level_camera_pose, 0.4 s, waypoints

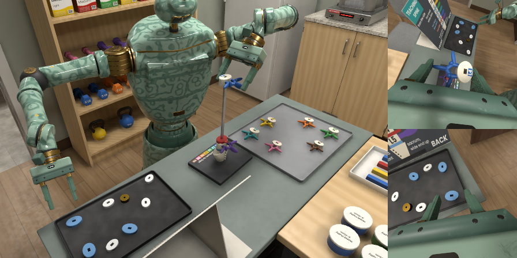R -395 669 572, 34 73 -60, -87 0 -50, 56. L 114 400 810, -47 73 -49, -72 1 70, 86. Base. Camera 1503, -1 58 81, 100 1 0
R401667393534573440413500450056 L528600453453573451428501570086 B500500500

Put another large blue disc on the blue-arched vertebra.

R405676390535573441414500448056 L529611453453573451428501570076
